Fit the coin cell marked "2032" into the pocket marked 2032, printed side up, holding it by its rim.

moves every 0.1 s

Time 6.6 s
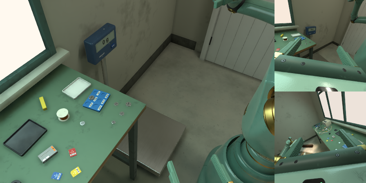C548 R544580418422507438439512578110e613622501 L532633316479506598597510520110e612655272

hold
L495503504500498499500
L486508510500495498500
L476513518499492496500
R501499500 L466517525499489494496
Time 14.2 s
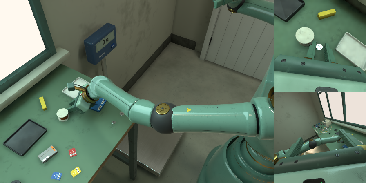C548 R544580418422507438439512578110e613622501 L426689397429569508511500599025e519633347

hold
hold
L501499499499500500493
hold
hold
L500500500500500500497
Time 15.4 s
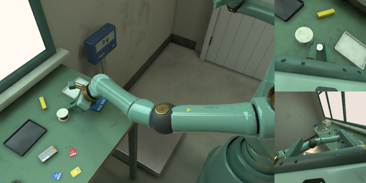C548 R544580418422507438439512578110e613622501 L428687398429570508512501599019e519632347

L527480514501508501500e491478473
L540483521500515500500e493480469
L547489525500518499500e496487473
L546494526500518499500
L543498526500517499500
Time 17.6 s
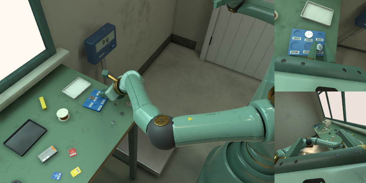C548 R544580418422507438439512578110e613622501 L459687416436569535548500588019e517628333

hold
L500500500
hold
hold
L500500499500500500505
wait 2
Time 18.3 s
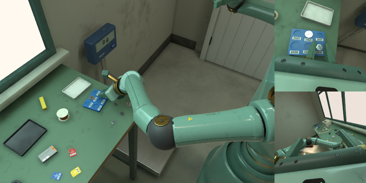C548 R544580418422507438439512578110e613622501 L458687416436569535548500588024e517629333

L501500500
L501499500
L500497500
L500492500500500500516
L502483499
L504475497500500500534
L507470496
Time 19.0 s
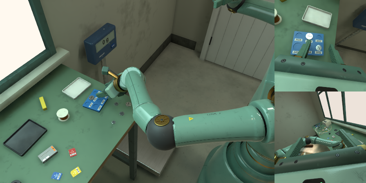C548 R544580418422507438439512578110e613622501 L459681416436569535548500588064e516625331

L509470495500500500506e497481490
L508475495
L507483496
L504491498
hold
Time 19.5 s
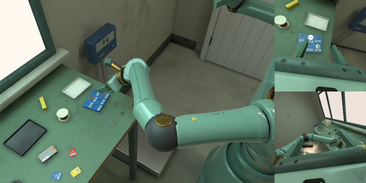C548 R544580418422507438439512578110e613622501 L463670414436568535548500588070e515619326

hold
hold
hold
hold
hold
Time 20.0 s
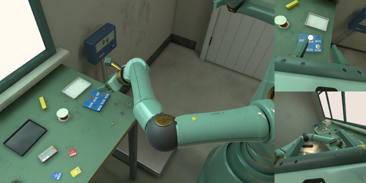C548 R544580418422507438439512578110e613622501 L463670414436569535548500588070e515619327

hold
hold
hold
hold
hold
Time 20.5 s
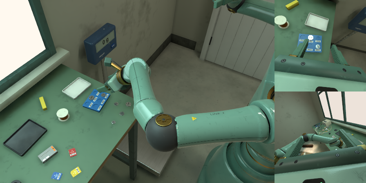C548 R544580418422507438439512578110e613622501 L463670414436569535548500588070e515619327

done
